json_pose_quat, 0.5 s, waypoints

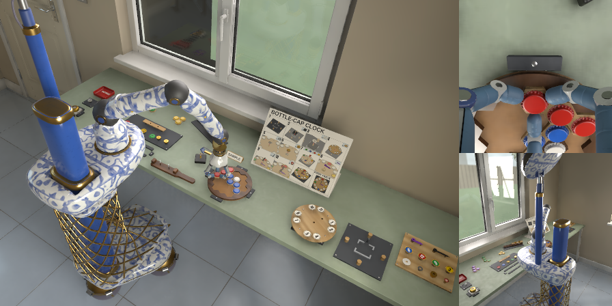R 322 -392 14, -2 1 -100, 87 -49 -2, 30, tips 0 -24 133, 20 10 132, -20 10 132. Base. Camera -749 -1048 1352, 64 35 -69, 53 -84 6
{"arm": {"position": [0.322, -0.392, 0.014], "rotation": [0.010, -0.863, -0.506, 0.006], "gripper": 0.030, "thumb": [0.000, -0.024, 0.133], "index": [0.020, 0.010, 0.132], "middle": [-0.020, 0.010, 0.132]}, "base": [0.000, 0.000, 0.000]}

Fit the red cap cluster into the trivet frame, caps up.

{"arm": {"position": [0.321, -0.391, 0.012], "gripper": 0.015, "thumb": [0.000, -0.014, 0.127], "index": [0.010, 0.002, 0.125], "middle": [-0.011, 0.003, 0.126]}}
